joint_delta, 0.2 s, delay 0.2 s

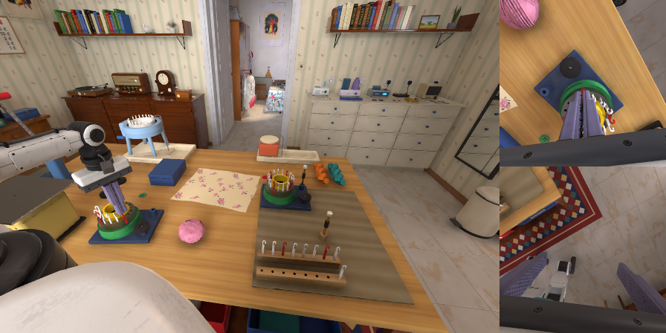R joints 129 46 -101 93 -62 106 -132, 432 -250 384, 0 0 -100, 0 -100 0, 128. L joints 93 119 -96 88 89 -86 -108, 166 694 120, 0 0 -100, -97 -22 0, 3. Torso joints 381. Base. Head 46 32. Camera 133 64 573, 59 61 -52, 72 -70 0

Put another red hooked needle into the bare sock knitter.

L500499481498501520500497 B500500500 E499500
